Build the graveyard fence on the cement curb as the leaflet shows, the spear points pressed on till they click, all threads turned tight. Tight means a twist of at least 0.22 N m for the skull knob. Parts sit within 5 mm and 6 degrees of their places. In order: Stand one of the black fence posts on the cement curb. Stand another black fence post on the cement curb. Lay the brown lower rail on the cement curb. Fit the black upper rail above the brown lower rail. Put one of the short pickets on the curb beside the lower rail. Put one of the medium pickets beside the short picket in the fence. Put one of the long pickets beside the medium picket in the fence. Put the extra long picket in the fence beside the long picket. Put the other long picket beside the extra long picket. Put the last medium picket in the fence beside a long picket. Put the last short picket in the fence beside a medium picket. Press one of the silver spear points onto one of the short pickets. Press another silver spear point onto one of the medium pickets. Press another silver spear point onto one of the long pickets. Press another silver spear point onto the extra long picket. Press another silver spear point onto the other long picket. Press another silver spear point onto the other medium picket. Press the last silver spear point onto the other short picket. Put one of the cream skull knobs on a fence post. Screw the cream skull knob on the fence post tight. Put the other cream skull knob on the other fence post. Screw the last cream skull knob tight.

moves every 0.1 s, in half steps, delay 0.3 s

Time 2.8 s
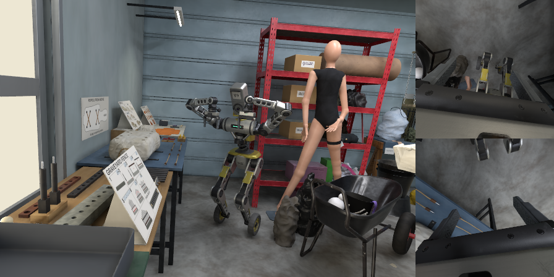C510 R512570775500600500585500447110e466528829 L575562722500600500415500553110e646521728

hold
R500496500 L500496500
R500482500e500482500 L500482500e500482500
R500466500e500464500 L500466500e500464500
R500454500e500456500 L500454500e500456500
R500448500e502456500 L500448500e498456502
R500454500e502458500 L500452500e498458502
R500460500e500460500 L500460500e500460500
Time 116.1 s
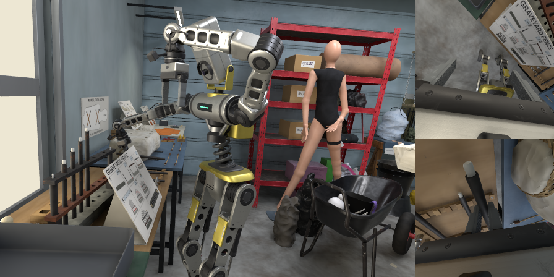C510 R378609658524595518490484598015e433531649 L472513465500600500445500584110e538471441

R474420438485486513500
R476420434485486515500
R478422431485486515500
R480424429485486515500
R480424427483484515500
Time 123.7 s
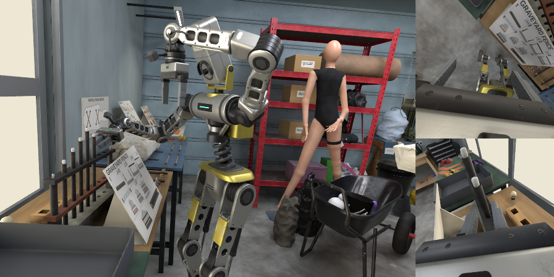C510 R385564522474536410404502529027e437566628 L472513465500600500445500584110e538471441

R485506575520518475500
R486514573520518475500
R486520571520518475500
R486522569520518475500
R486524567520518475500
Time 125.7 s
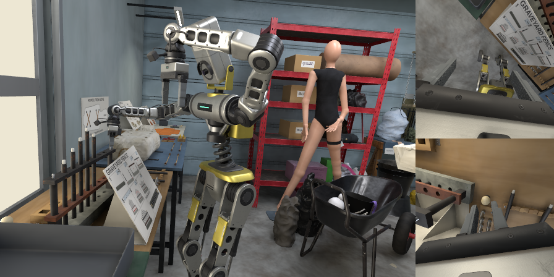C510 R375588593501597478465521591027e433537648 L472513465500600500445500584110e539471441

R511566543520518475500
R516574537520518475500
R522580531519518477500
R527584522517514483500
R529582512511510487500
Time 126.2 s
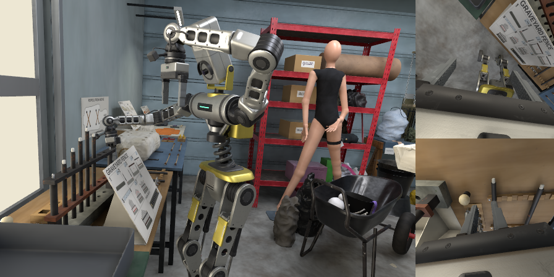C510 R377605605522597494486510599027e430544641 L472513465500600500445500584110e539471441

R528572504
R522560501
R518548501502500500500e512524493
R514538501
R510530501
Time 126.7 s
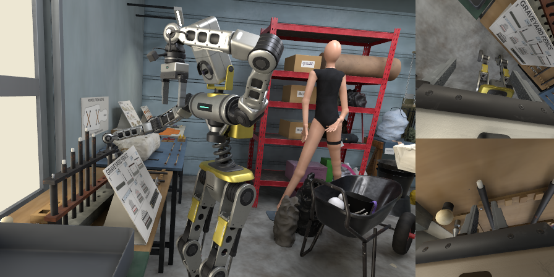C510 R385626609534594501496501600027e430553634 L472513465500600500445500584110e539471441

R508524498
R506514500
hold
hold
hold
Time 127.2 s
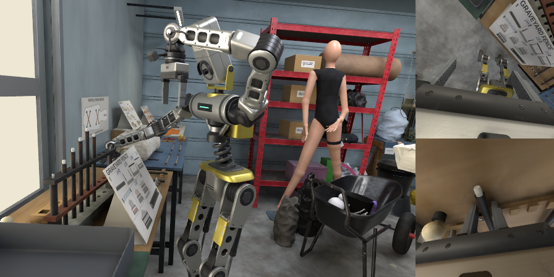C510 R388635609535594501496500600027e432558633 L472513465500600500445500584110e538471441

R500500500500500500473
hold
hold
hold
R498496500
R498476500
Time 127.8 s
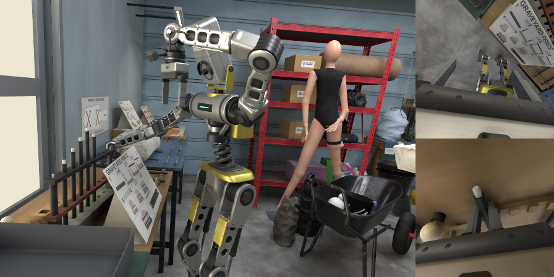C510 R388635610534594501496500600015e432558633 L472513465500600500445500584110e538471441

R500450498498498502500
R501428490492492504500
R499414482488488505500
R498404474484484505500
R498400468480480507500
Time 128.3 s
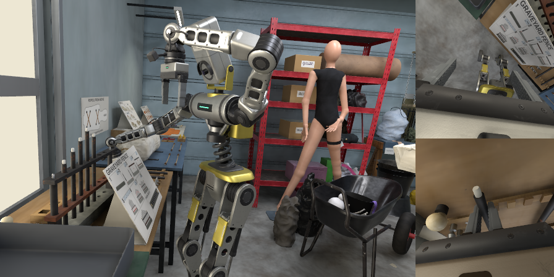C510 R388628609533594501495501600015e432555636 L472513465500600500445500584110e538471441

R498400464477478509500
R496400460475478509500e501466518
R497400456475478509500
R499402454475476509500
R499402452475474511500
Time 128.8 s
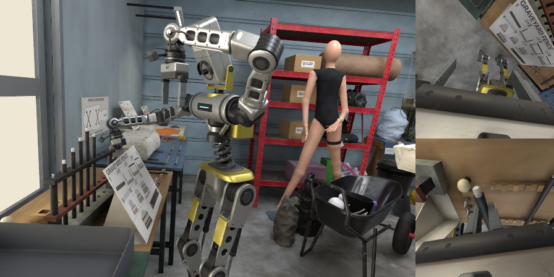C510 R387601601526596489477517596015e433542645 L472513465500600500445500584110e538471441

R497404452475476511500
R499408452473476508500
R499412450473476508500e483490487
R501414450475476511500e479488485
R501414450475474511500e479484485
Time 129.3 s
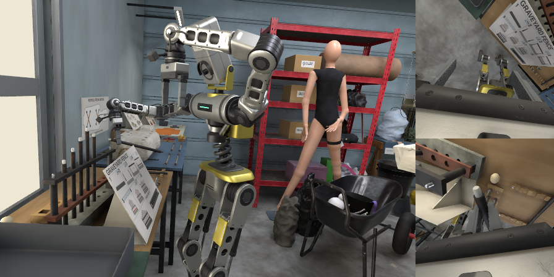C510 R387574588522594472453535581015e432536646 L472513465500600500445500584110e538471441

R503418450473474510500e477486481
R501418452473476510500e475490476
R501422454475476511500e475492474
R503424454475476511500e474486472
R503426454473476510500e476486472
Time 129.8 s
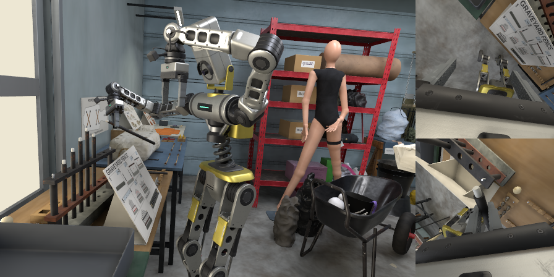C510 R387550574522587455432546557015e426533642 L472513465500600500445500584110e538471441

R503428454473476510500e474486468
R503430454475476511500e472488462
R503432454475476511500e474488462
R503436456473474510500e476488463
R503438458473474510500e476490459
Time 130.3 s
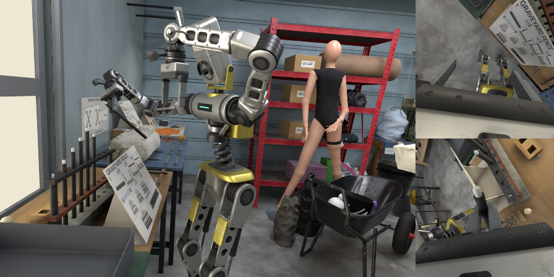C510 R388529562526577441417549527015e419529634 L472513465500600500445500584110e538471441

R501442458475476511500e480484463
R501444458475476511500e480478463
R501446458475476511500
R499452458475476511500
R497458458473476510500
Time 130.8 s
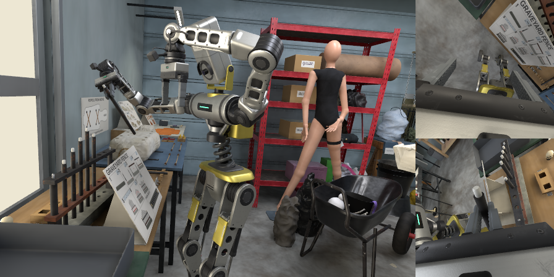C510 R389512549534564431410543495015e412525623 L472513465500600500445500584110e538471441

R497462458473476510500
R497468458475476511500
R495476458475476511500
R492490459475476511500
R492506461475476511500e498502464
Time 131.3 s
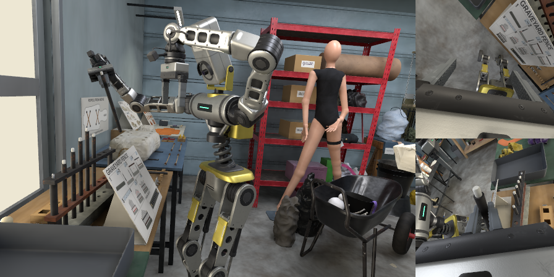C510 R388501539544552427411530467015e407522609 L472513465500600500445500584110e538471441

R496528470475476511500e501514480
R497548480475478511500e501528488
R498560494482482507500e504538498
R502560502488488505500
R504552504494492504500
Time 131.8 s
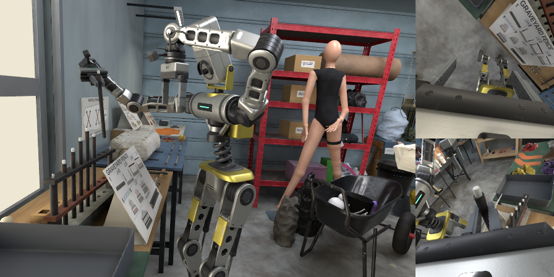C510 R387502528558538428421508440015e406521598 L472513465500600500445500584110e538471441

R502540502
R500522500
hold
hold
hold
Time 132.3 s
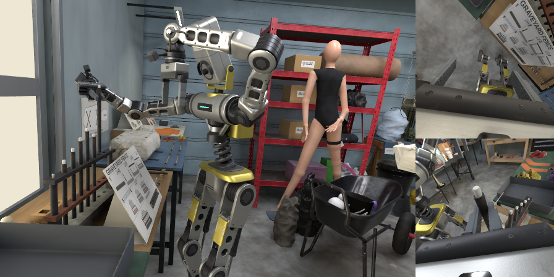C510 R387516528563534430426500433015e407530599 L472513465500600500445500584110e538471441

R500506502500504500500
R500510502500506500500
R500510500498504500500
R500510500
R500512500
R500512500
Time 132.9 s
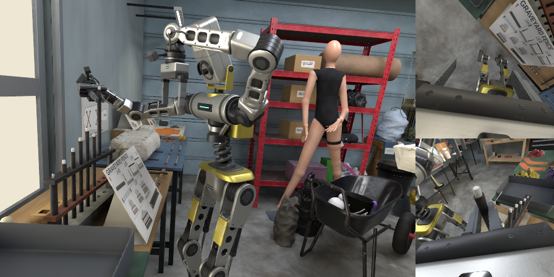C510 R387517528561535429424500435015e407532601 L472513465500600500445500584110e538471441

R500520500
R500530500
R500540500
R500548500
R500558500
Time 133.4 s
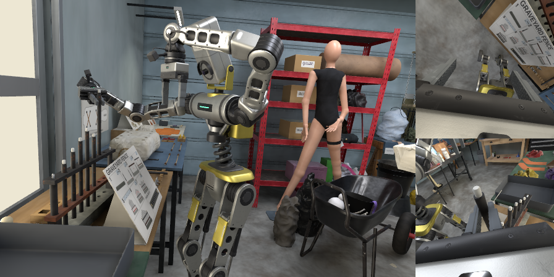C510 R387521528561534428424500435015e408535602 L472513465500600500445500584110e538471441

R500566500
R500572500
R500576500
R500576500502500500500
R500576500
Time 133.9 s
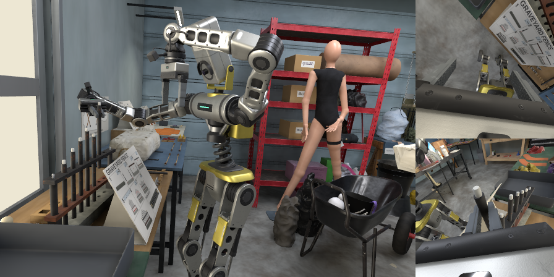C510 R387535528561534428424500435015e411541604 L472513465500600500445500584110e538471441

R500574500
R500572500
R500562500
R500552500
R500542500
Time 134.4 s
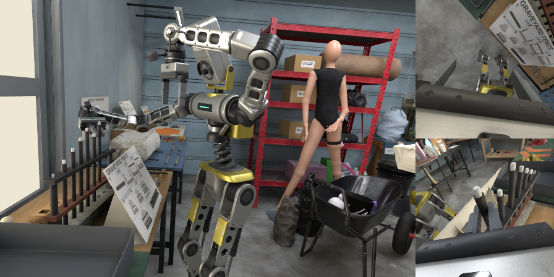C510 R387556528561534429424500435015e414549605 L472513465500600500445500584110e538471441

R500534500
R500528500
R500522500
R500512500
hold
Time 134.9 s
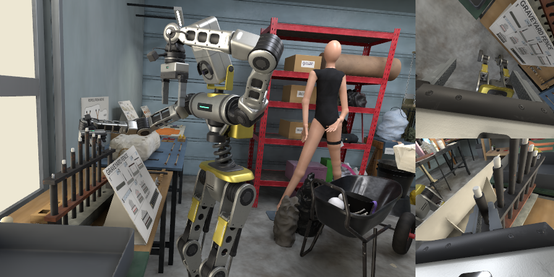C510 R387570528561534429424500435015e416553604 L472513465500600500445500584110e538471441

hold
R500502500500500500512
hold
hold
hold
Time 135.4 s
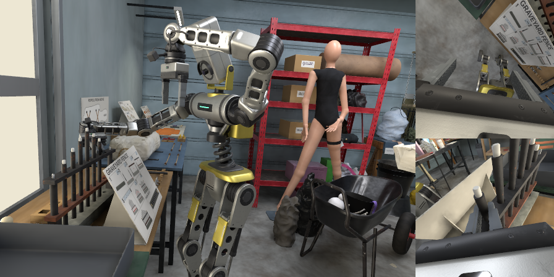C510 R387573528561534429424500435015e416554603 L472513465500600500445500584110e538471441

R494488506
R485468515
R476452527502502500500
R474444534504506498500
R473450542510512497500
